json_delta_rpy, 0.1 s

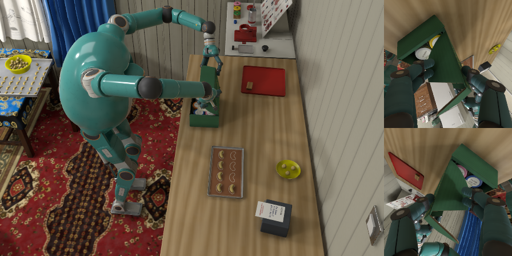R 534 -79 185, 14 61 -78, -81 -39 -44, 53, tips 0 -36 146, 12 34 147, -12 36 147. L 537 131 185, 12 -61 -78, 81 -40 44, 53, tips 0 35 146, 12 -34 147, -12 -36 147. Base. Camera 534 -1634 1573, -4 70 -71, 100 6 0

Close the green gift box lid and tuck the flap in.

{"right": {"position": {"x": -0.9, "y": -0.1, "z": -1.3}, "rotation": {"roll": 0.0, "pitch": 0.0, "yaw": 0.3}, "grip": 0.41, "middle": {"middle_x": 0.0, "middle_y": -1.0, "middle_z": -0.2}}, "left": {"position": {"x": -1.2, "y": -0.3, "z": -1.4}, "rotation": {"roll": 0.0, "pitch": 0.0, "yaw": -0.3}, "grip": 0.41, "middle": {"middle_x": 0.0, "middle_y": 1.0, "middle_z": 0.0}}}
